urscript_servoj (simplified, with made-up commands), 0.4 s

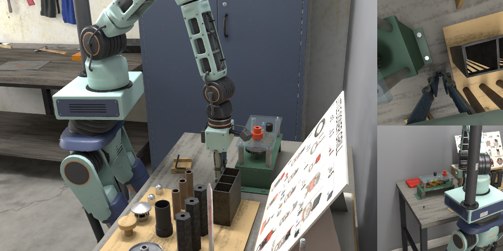R joints 28 46 0 117 1 17 -18, 400 -194 32, 0 0 -100, -17 -98 0, 13. Torso joints 417. Base. Camera 490 -1288 672, -15 91 -38, 99 14 -5
servoj([0.4848, 0.8046, 0.0002, 2.0375, 0.0087, 0.3023, -0.3191])
rq_move(230)
set_torso([0.417])
set_base([0.000, 0.000, 0.0000])

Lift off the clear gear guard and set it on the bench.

servoj([0.4652, 0.6622, -0.0215, 2.0726, 0.0404, 0.4083, -0.2604])
rq_move(181)
